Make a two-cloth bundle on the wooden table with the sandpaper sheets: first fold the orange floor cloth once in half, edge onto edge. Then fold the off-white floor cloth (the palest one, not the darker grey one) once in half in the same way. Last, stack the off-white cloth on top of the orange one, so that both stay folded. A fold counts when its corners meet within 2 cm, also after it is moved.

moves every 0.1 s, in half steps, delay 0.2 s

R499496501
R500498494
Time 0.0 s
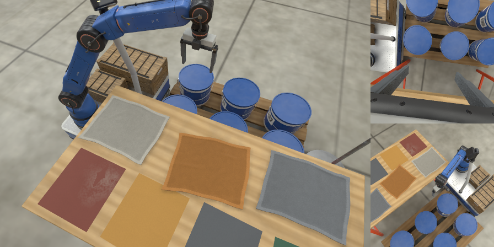C559 R516688443500600500592500460128

R502498485499498499500
R505500463499496499500
R507500439499492496495
R514504414499490493500
R517504396498486491489
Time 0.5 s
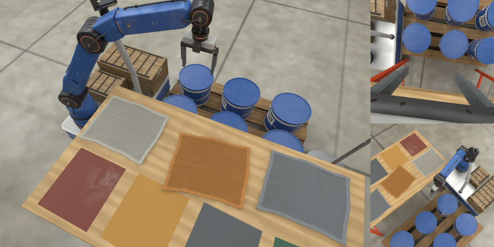C559 R517689437501600500593499462128

R520506385496484490500
R520506382496482490491
R519504383493480490500
R519508383492476488490
R519506386492474485500
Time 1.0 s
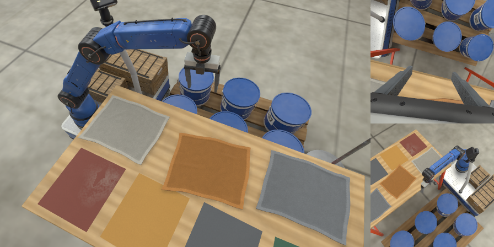C559 R522691409509600499597491476108

R519506386491474484488
R520506388488474484500
R520506391488472484487
R520508391485470484500
R520508391484468482488
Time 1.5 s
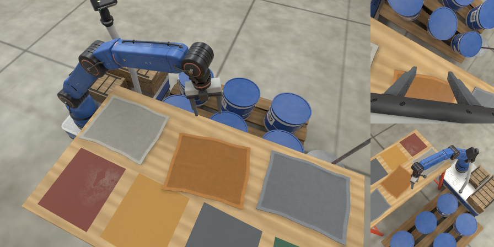C559 R527693378523597495597477501073

R520506393483466481500
R521508395481466482488
R521506398478466482500
R522508399477464480492
R521506401473462479500
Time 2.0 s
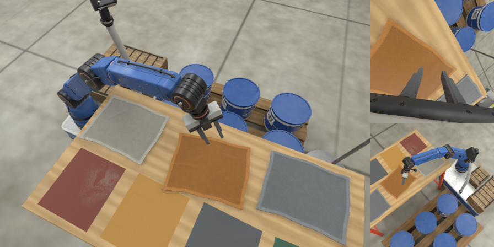C559 R532697349539592491588466534049

R522508402470462479497
R522510405467462478500
R523510406464462478500
R522508410461462478500
R521512413459462478500
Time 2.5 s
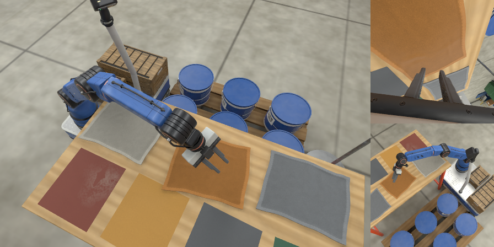C559 R538700322559580486563466570038

R521514419456464478500
R521516427453466478500
R519518440459474481500
R516520456468482486500
R513520472479488492500
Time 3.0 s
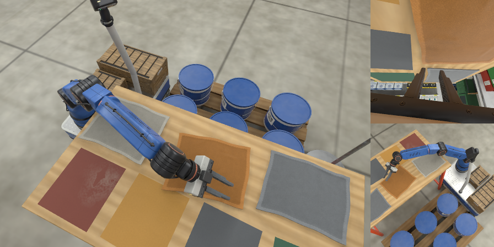C559 R543705300577561482531489595038

R509516486
R506508497
hold
hold
hold
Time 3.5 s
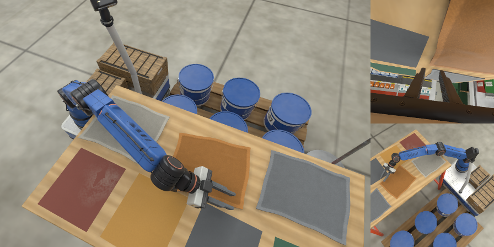C559 R546710294581555480524500597038

hold
hold
hold
R500492506
R500490506
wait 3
R500500506
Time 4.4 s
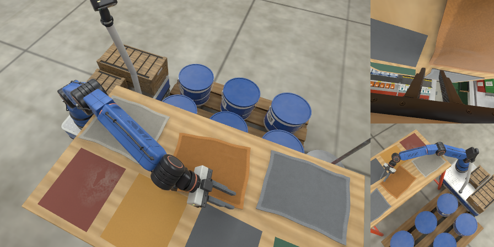C559 R546710295581555480524500597038

R500506506
R500514506
R498518504
R498518504
R500516503
R500510503
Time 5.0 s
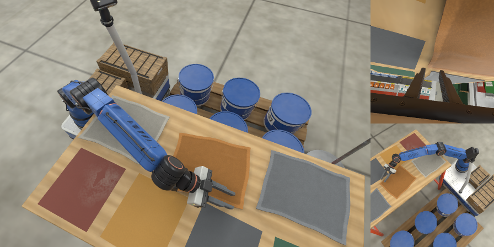C559 R546713295581555480524500597038

R500506503
hold
hold
hold
hold
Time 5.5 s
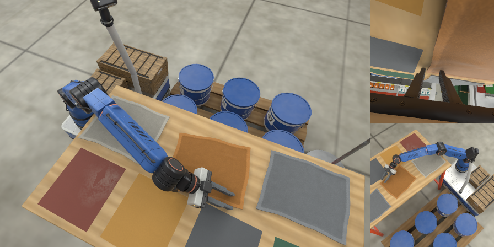C559 R546717295581555480524500597038

R499496501
hold
hold
R499496501
hold
hold
R499500501
R499506501
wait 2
R498504504499500501489
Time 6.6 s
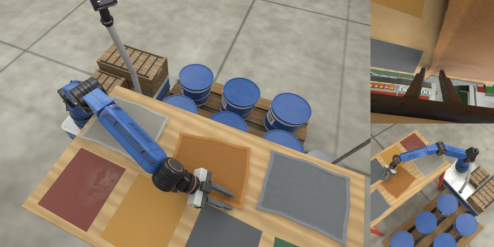C559 R546717295582554480524500597038

R500502506499500501479
R501502510
R504502513500500503471
R501502513
R502502514
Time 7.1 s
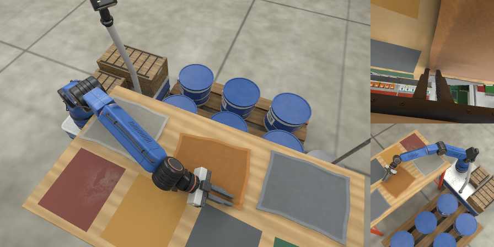C559 R546717297582554480524500597008

R502502514
R504502513
R502502511
hold
hold
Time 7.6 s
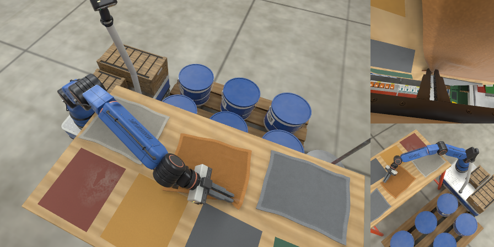C559 R547717299582554480524500597008

hold
R501492504499500501500
R501480507496500501500
R502458514490500504500
R504436523486502505500
R509426540477502507500
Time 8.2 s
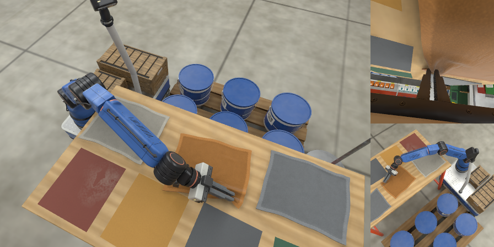C559 R547715300581554478524502597008

R513424556471504510500
R518430570468504510500
R519444577468504513500
R521462583468504515495
R522472588468504515500
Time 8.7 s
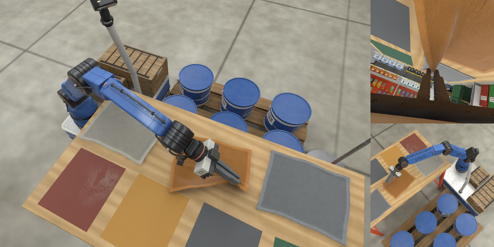C559 R551698313576554464525526593008

R524490589470504514500
R522506590471506515500
R523524585471506515500
R520538576475504514500
R517548560482502510500
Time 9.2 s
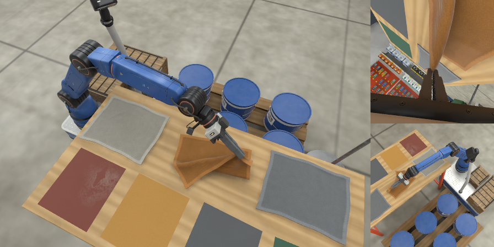C559 R557696335567552447523554581004

R510552544488502508500
R506550527
R502542517
R500528508
R498516504
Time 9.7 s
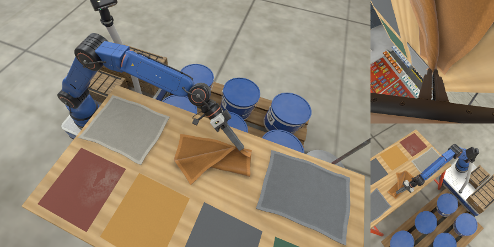C559 R561710347562550440520564574004

hold
R499498501
hold
hold
R499490501500500500516
R499488501
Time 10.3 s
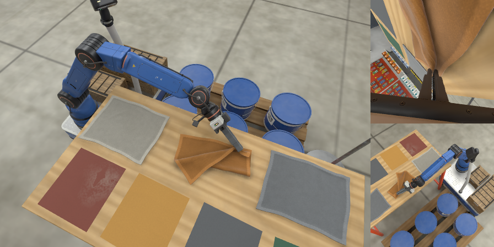C559 R561714348562550440520564574004

R499488501
R500492503
hold
hold
hold
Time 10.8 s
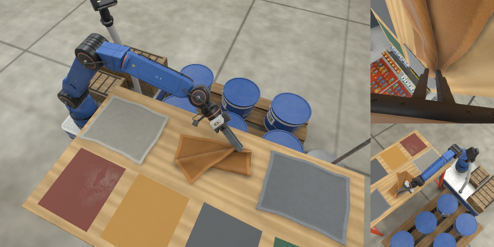C559 R561712348562550440520564574020

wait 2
R494486505
R484474509500500500504
R464458505
R448450496507500502510
R430450479518500505500
R421460466529498509505
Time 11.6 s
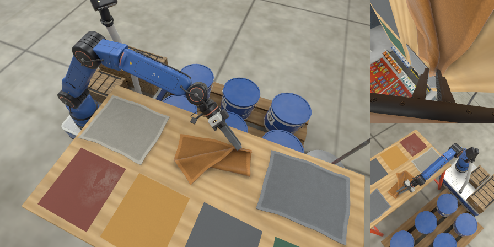C559 R558708349562550440520564574020

R417470453538498512500
R421480448542498513503
R425492444544500516500
R425500441546502518500
R427508440547502519500
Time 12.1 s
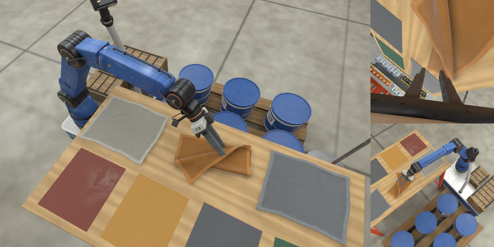C559 R538699339558569456515544589038

R428514438547504519500
R435526440543504521500
R442534445537504520500
R454542455529504517500
R468546467518504511500
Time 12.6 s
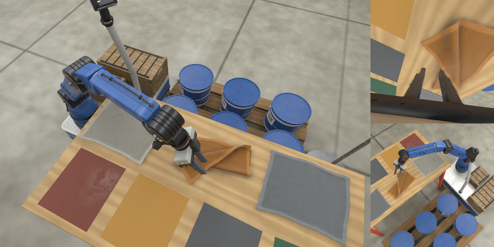C559 R519703323545589488513507599038

R484538482508502506500
R493524493
R497512500
hold
hold
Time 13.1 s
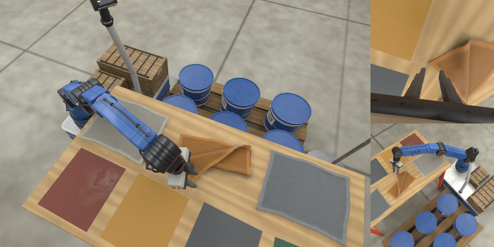C559 R512713315537593501515493599038

hold
hold
R499502499
R499510496
R497518497
R497518500
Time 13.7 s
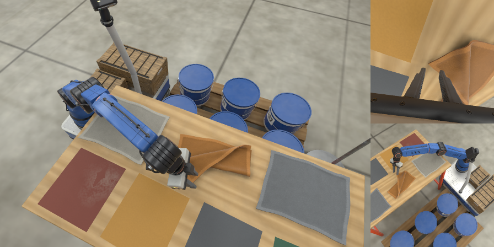C559 R512714315537593501515493599038

R499514501
R499508501500500500489
R498502504
R500502506500500500479
R501502510
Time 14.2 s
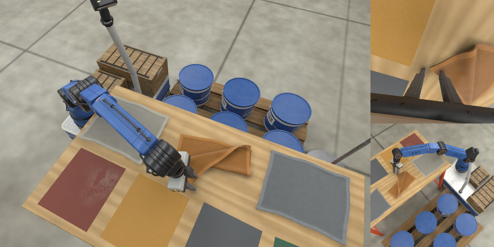C559 R511719314537593501515493599038

R501502516501500501471
R501502516
R501502513501500501495
R501502513
R502502511
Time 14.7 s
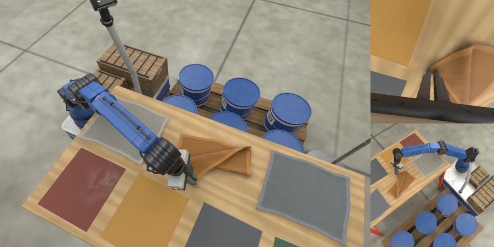C559 R512719316537593501515493599008

R502502511
R501502510
R501504507500500500490
hold
hold
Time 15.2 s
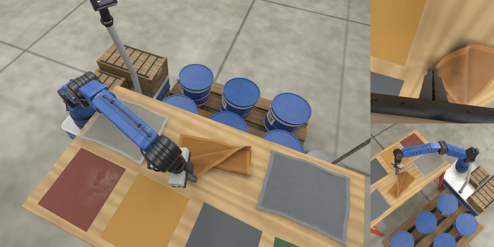C559 R512719318537593501515493599002

R500494506497498500500
R500482508493496498500
R498462515485492498500
R494444527478486496500
R491436543468480494500
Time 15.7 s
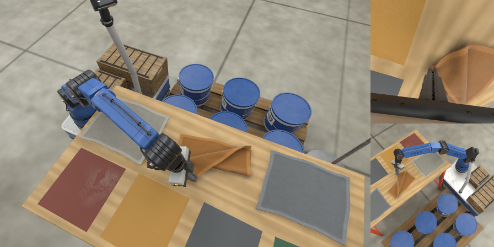C559 R512718318537593500513495599002

R487438557461476495500
R482444570456476496500
R482456576455476498500
R482468581455476500500
R480478583455478503500
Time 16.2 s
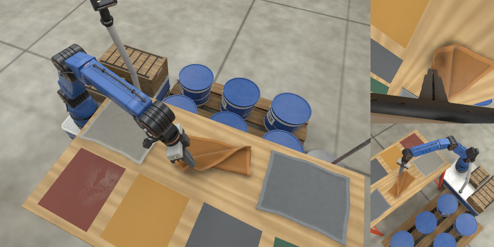C559 R510704330542588480496524597002

R480490583457478506500
R482500584457480506500
R482514581459482508500
R482524578461484508500
R484534566470488508500
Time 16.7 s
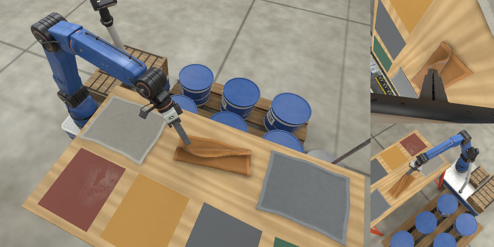C559 R505701351547576455476559577002

R487542552478492506500
R491544535490496504500
R493538522496498501500
R497528511
R500516506
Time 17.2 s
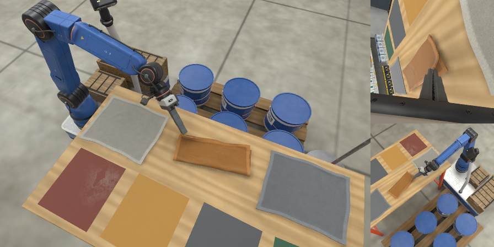C559 R502711366548566442466574558002

R500506503
hold
hold
R499490501500500500518
R499486501
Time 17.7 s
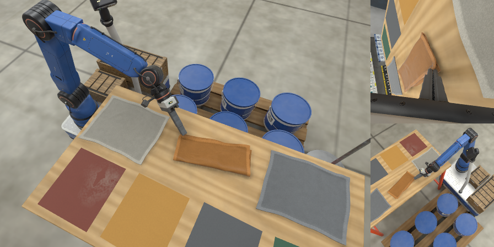C559 R501715368548566442466574557002

hold
R499492501
hold
hold
R500496503
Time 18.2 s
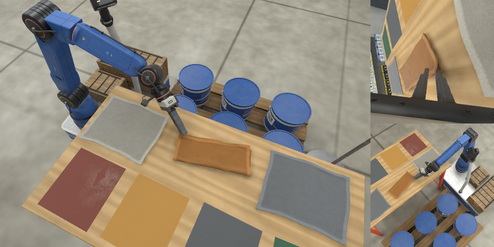C559 R501714367548567442466574558020

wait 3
R494484508
R488472514500500500505
R474456528506504500500
R462452542514510501512
R451452553531522499500
R443464557550534501505
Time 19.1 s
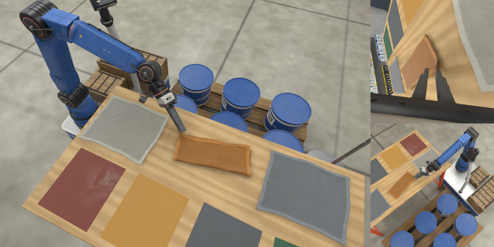C559 R499710370547567443466573559020

R443478557561546505500
R446490557562552509500
R449502554560558513500
R449510551559562517500
R451522547553562523500
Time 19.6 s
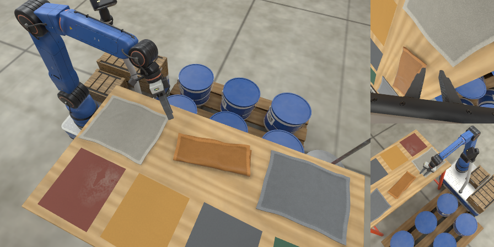C559 R485702384530588463491541591037

R455530543546556524500
R466538536532544520500
R473542527521530514500
R484536518511516509500
R493524507
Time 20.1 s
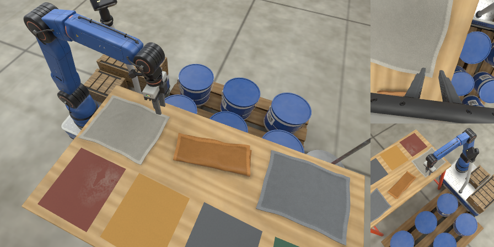C559 R474709395504600495535503594037

R497510503
R499502501
hold
R500496503
R500494503
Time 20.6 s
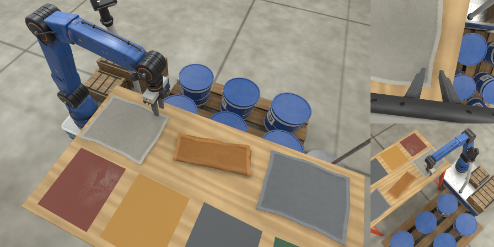C559 R472715397500600500542500591037

R501484501
R509472498
R527460489
R548454478500498497500
R575454467499496490500
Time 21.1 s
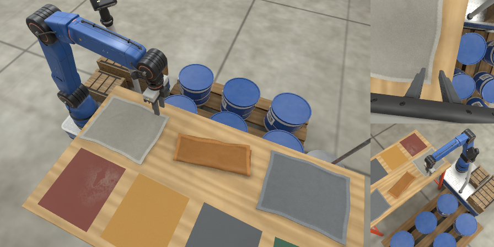C559 R473711397500600500542500591037

R596458457495494483500
R607470452494492478500
R612478451494492476500
R612484451494490473500
R612486451493490471500
